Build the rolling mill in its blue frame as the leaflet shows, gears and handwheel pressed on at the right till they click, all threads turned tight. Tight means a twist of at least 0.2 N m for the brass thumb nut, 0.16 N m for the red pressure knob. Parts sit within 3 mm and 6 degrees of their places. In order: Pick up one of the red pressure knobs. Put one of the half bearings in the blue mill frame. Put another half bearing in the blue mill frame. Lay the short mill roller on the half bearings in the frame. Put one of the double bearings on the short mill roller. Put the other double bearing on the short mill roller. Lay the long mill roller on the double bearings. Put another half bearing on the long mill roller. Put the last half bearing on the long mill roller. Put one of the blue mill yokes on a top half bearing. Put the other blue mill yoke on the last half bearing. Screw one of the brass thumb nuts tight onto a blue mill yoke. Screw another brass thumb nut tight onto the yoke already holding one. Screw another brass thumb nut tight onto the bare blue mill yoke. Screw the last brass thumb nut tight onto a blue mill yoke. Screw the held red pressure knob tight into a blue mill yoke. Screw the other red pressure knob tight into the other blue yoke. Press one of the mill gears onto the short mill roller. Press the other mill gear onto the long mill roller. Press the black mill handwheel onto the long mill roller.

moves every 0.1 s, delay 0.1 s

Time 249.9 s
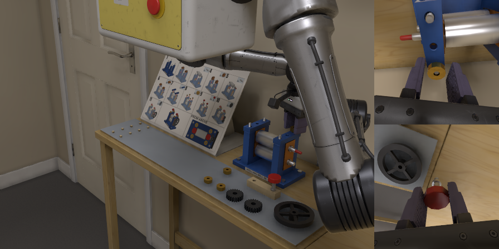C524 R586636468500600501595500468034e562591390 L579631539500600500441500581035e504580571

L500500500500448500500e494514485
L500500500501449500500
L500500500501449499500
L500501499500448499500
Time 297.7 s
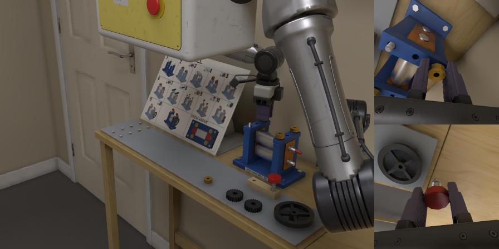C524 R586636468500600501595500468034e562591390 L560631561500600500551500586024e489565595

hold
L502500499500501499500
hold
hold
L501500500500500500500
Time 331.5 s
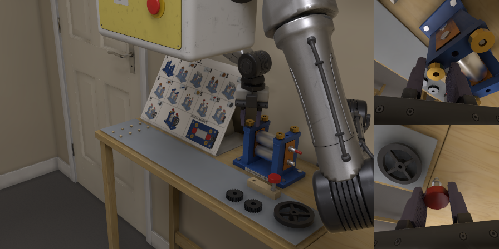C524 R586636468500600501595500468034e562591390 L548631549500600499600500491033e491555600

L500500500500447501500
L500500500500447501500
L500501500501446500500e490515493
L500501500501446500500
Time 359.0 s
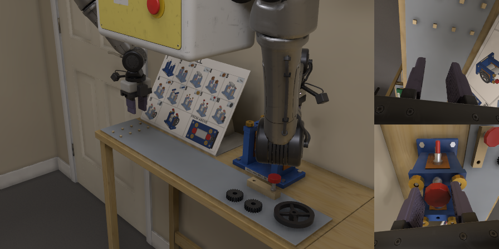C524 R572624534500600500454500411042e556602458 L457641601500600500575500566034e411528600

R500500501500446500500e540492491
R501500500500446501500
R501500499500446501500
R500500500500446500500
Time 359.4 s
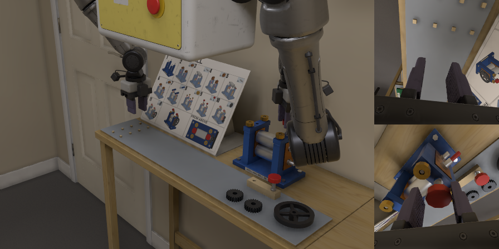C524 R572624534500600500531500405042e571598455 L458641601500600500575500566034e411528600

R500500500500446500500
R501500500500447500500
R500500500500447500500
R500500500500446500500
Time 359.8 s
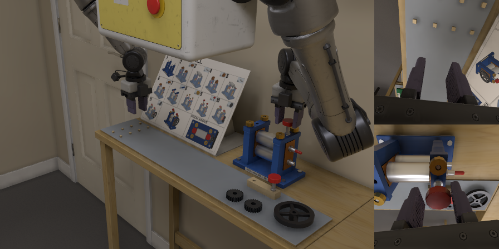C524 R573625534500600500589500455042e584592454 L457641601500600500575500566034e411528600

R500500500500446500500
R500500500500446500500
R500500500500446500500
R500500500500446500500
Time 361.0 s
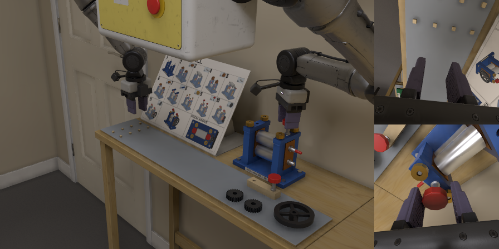C524 R572625534500600501475499597042e608570461 L457641601500600500575500566034e411528600

R500500500500492500500
R500500500500520500500
R499499502500542501500
R498499502500553501500
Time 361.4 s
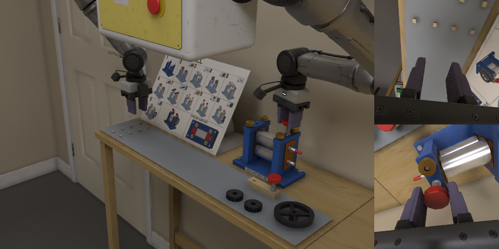C524 R573625534501600500459500591035e609568461 L458641601500600500575500566034e411528600

R498499502501555500500
R498499502501555500500
R498499502501555501500
R498499503501555501500
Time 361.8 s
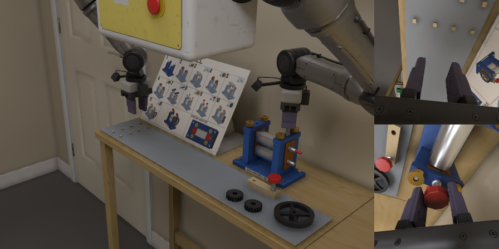C524 R573625534501600500535500594034e603576458 L458641601500600500575500566034e411528600

R498499503501555501500
R499499503501555500500
R499499503501556500500
R499499503501556500500
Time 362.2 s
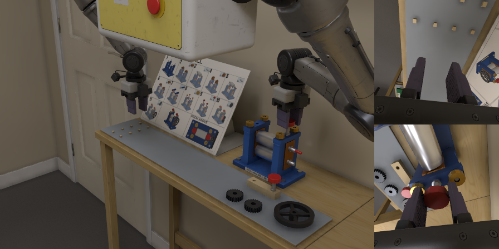C524 R573625533500600499595500532034e593586455 L457641601500600500575500566034e411528600

R499499503502555500500
R499499503502555500500
R499499503501556500500
R499499503501556500500e471515501
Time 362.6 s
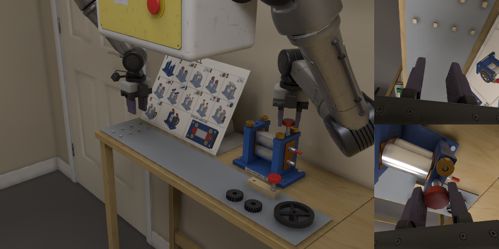C524 R573625533500600500593500464034e585591454 L457641601500600500575500566034e411528600

R499499503501555500500
R499499503501555501500
R499499503501555501500
R500499503501556500500
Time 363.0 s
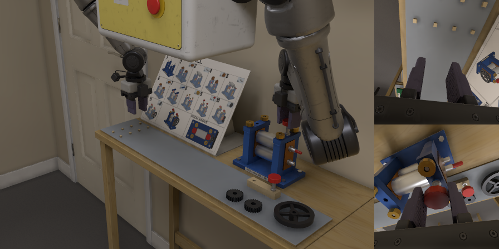C524 R573625534500600500539500408034e572598455 L457641601500600500575500566034e411528600

R500499502501556500500
R500499502501555500500e464507508
R500499502501555500500
R500499502501555500500
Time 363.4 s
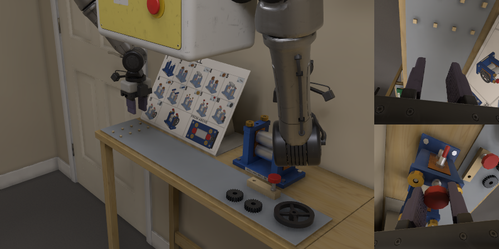C524 R573625534500600499453500412034e553602458 L457641601500600500575500566034e411528600

R500499502501552500500e464500511
R500499502501533500500
R500499502501514500500
hold
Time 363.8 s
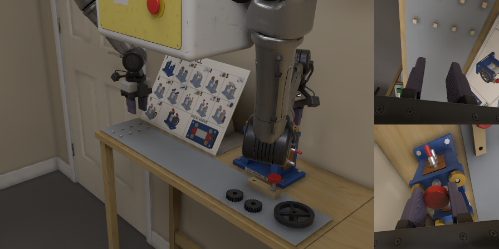C524 R573625534500600499413500451034e543602461 L457641601500600500575500566034e411528600

R499499502501501500500
R500500501500500500500
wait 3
R500500501501500500510
R500499502501497500508
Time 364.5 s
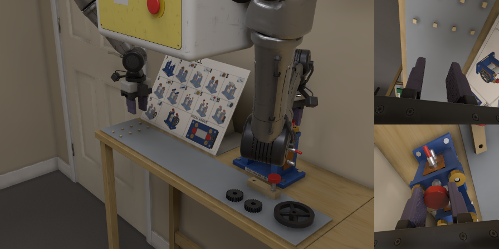C524 R573625534500600499412500453034e543602462 L457641601500600500575500566034e411528600

R500499502501479500500
R500500501501459500500
R500501499500448500500e537499487
R500500499500446500500
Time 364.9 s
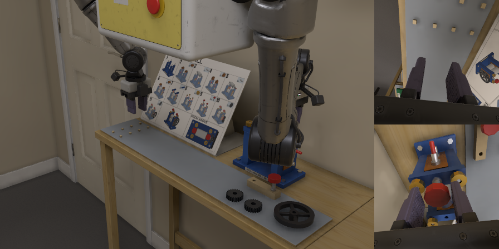C524 R572625534500600501437500422042e552602458 L457641601500600500575500566034e411528600

R500500500500446500500
R500500500500446500500
R500500500500446500500
R501500500500446500500e538488495
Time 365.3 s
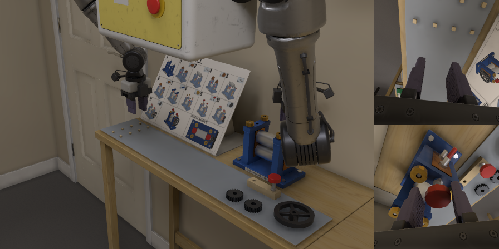C524 R572625534500600500512500401042e568599455 L457641601500600500575500566034e411528600

R500500500500446500500
R500500500500447500500
R500500500500447500500
R500499500500446500500
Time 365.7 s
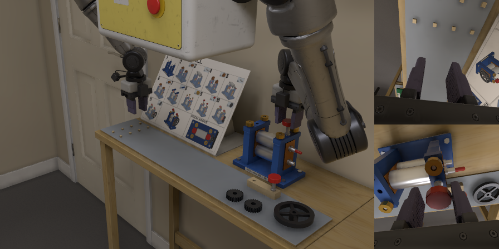C524 R572625534500600501579500439042e582593454 L457641601500600500575500566034e411528600

R500499500500446500500
R500500500500446500500
R500500500499446500500
R500500500499447500500
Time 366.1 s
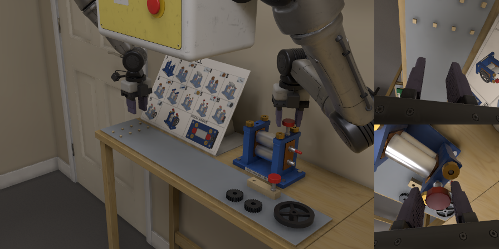C524 R572625534500600501599500514042e593585455 L457641601500600500575500566034e411528600

R501500500500446500500
R500500500500446500500
R500499500500446500500
R500500500500446500500
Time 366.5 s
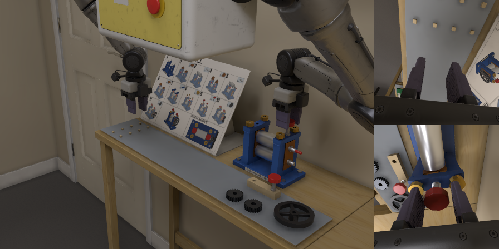C524 R572625534500600500560500580042e602577458 L457641601500600500575500566034e411528600

R500500500500446500500
R500500500500446500500
R500500500500446500500
R500500500500450500485
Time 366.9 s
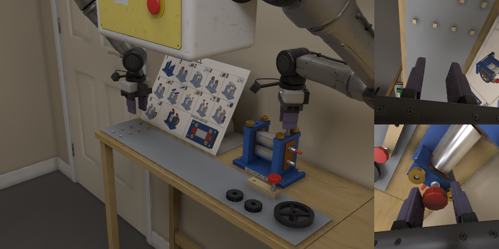C524 R572625534500600501495499600042e607571460 L457641601500600500575500566034e411528600

R500499500500468500500
R500499500500491500500
R500500500500520500500
R498500502500542501500
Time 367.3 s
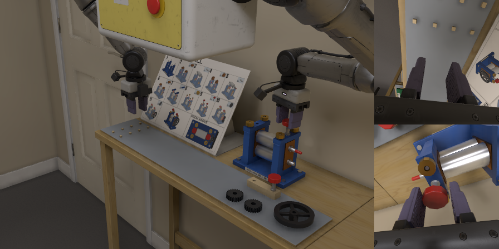C524 R573625534500600500453500588035e609568462 L458641601500600500575500566034e411528600

R498500502501553501500
R498500502501555500493
R498500502501555500500
R498500502501555501500
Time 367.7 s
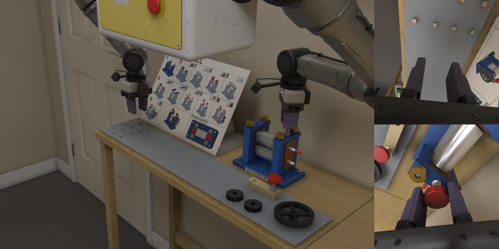C524 R573625534500600500516500599034e605573459 L458641601500600500575500566034e411528600

R498500503501556501500
R498500503501555501500
R499500503501555500500
R499500503501556500500
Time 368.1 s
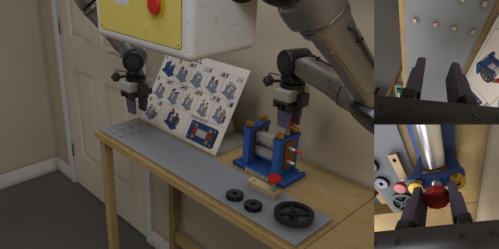C524 R573625533500600500587500550034e596583456 L458641601500600500575500566034e411528600

R499500503501556500500
R499500503501555500500
R499500503501555500500
R499500503502555500500
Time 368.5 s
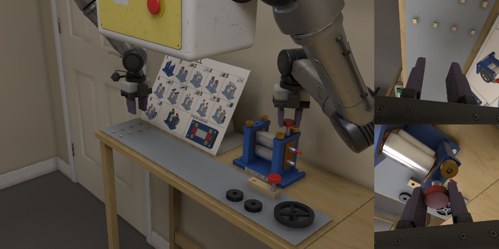C524 R573625533500600499598500483034e588589455 L457641601500600500575500566034e411528600

R499500503502556500500
R499500503501556500500e470514501
R499500503501555501500
R500500503501555501500
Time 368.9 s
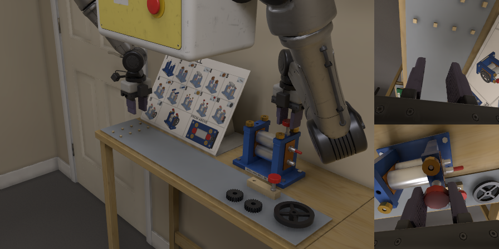C524 R573625534500600500548499412034e573597454 L457641601500600500575500566034e411528600

R500500503501556500500
R500500502501556500500
R500500502501555500500
R500500502501555500500e463505509
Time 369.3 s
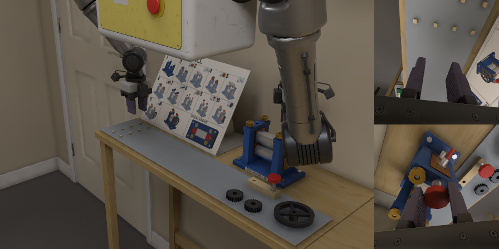C524 R573625534500600499471499404034e557601457 L457641601500600500575500566034e411528600

R500500502501555500500
R500500502501552500500
R500500502501534500500
hold
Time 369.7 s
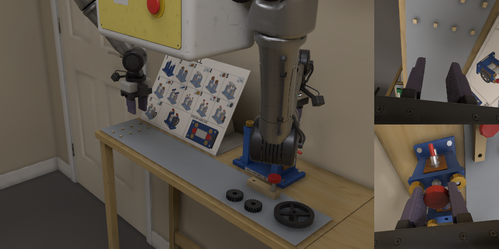C524 R573625534500600499418500443034e545602461 L457641601500600500575500566034e411528600

hold
R500500502501501500500
R500500501500500500500
hold
hold
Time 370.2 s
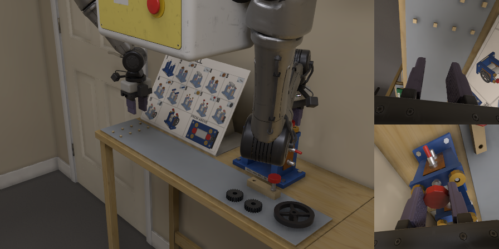C524 R573625534500600499412500452034e543602462 L457641601500600500575500566034e411528600

hold
R500500501500500500500
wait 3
R500500501500501500510
R500500501501501500508
R500500502501498500500
R500500502501480500500
R500500501501459500500
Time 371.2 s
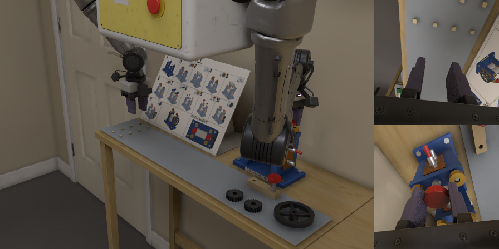C524 R572625534500600500414500448041e545602461 L457641601500600500575500566034e411528600

R500500499500448500500e537499487
R500500499500446500500
R501500500500446500500
R500500500500446500500
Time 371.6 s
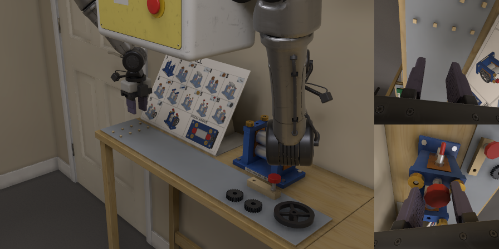C524 R572625534500600500472500404042e560601456 L457641601500600500575500566034e411528600

R500500500500446500500
R500500500500446500500e537488495
R500500500500447500500
R501500500500447500500
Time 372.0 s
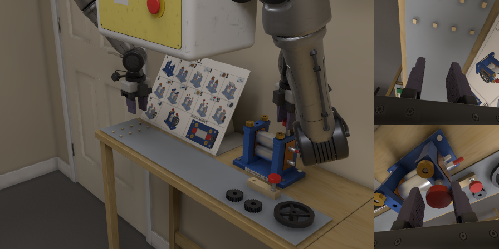C524 R572625534500600500541500409042e572597455 L457641601500600500575500566034e411528600

R500500500500446500500
R500500500500446500500
R500500500499446500500
R500500500499447500500
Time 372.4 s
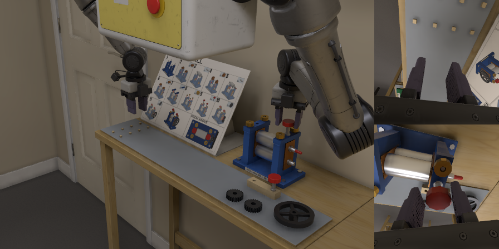C524 R572625534500600501597500474042e588589455 L457641601500600500575500566034e411528600

R500500500500446500500
R500500500500446500500
R500500500500446500500
R500499500500447500500
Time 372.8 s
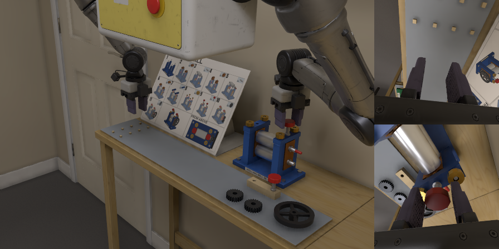C524 R572625534500600500586499551042e598582456 L457641601500600500575500566034e411528600

R500499500500446500500
R500500500500446500500
R500500500499446500500
R500500500499446500500
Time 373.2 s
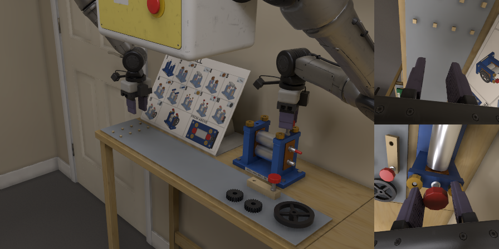C524 R572625534500600501524499597042e605573459 L457641601500600500575500566034e411528600

R500500500500446500500
R500500500500450500485
R500500500500468500500
R500500500500492500500
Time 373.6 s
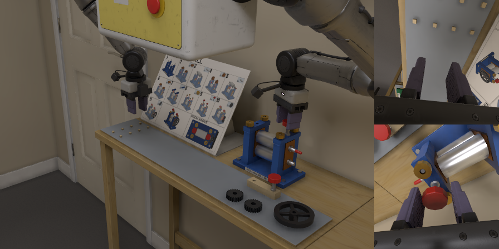C524 R572625534500600500452500588042e609567462 L457641601500600500575500566034e411528600

R500500500500520500500
R498500502501542501500
R498500502501553501500
R498500502501555500493
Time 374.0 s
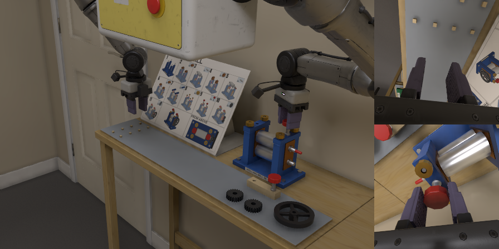C524 R573625534500600500486500599034e606572460 L458641601500600500575500566034e411528600

R498500502501555500500
R498499502501555501500
R498499502501555501500
R499499503501555500500
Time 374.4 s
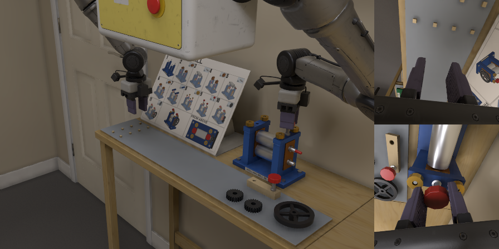C524 R573625533500600499553500585034e602577458 L458641601500600500575500566034e411528600

R499499503501556500500
R499499503502556500500
R499499503502555500500
R499499503501555500500
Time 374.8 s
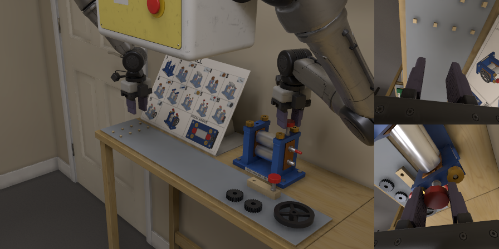C524 R573625533500600499598500522034e593585455 L457641601500600500575500566034e411528600

R499499503501555500500
R499499503501556500500
R499499503501556500500e472515500
R499499503501555500500
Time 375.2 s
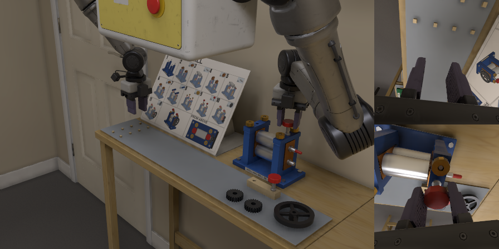C524 R573625533500600500578500437034e579594454 L457641601500600500575500566034e411528600

R500499503501555500500
R500499503501555500500
R500499502501556501500
R500499502501556501500
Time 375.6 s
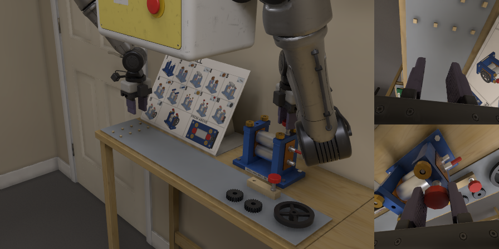C524 R573625534500600499510499401034e565600455 L457641601500600500575500566034e411528600

R500499502501555500500
R500499502501555500500e464505509
R500499502501556500500
R500499502501552500500
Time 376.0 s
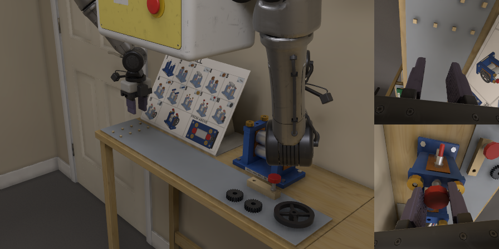C524 R573625534500600500436500423034e549602459 L457641601500600500575500566034e411528600

R500499502501533500500
R500499502501513500500
hold
hold
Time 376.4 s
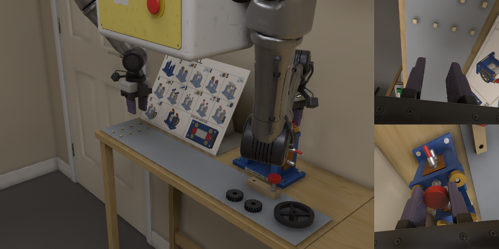C524 R573625534500600500412500453034e543602461 L457641601500600500575500566034e411528600

R500500501500500500500
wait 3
R500500501501501500510
R500499502501498500508
R500499502501479500500
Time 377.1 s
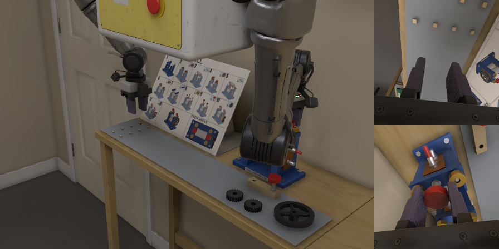C524 R573625534500600500412500453035e543602461 L457641601500600500575500566034e411528600

R500500501500458500500
R501501499500448499500e537499487
R500500499500446500500
R500500499500447500500
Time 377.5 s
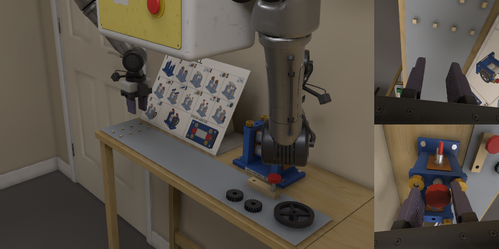C524 R572625534500600500463501407042e556601457 L457641601500600500575500566034e411528600

R500500500500446500500
R500500500500446500500e539490494
R500500500500447500500
R501500500500447500500
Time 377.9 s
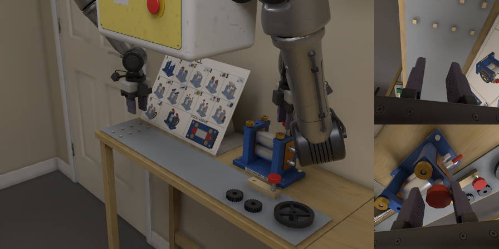C524 R572625534500600501531500405042e568599455 L457641601500600500575500566034e411528600

R500500500500446500500
R500500500499446500500
R500500500499446500500
R500500500500446500500
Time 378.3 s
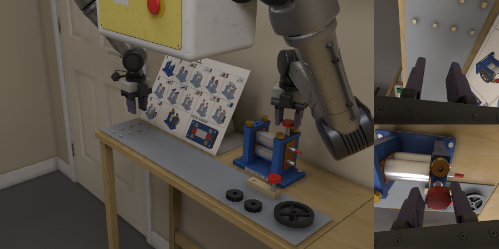C524 R572625534501600500594500465042e585591454 L457641601500600500575500566034e411528600

R500500500500446500500
R500499500500446500500
R500499500500446500500
R500500500500446500500
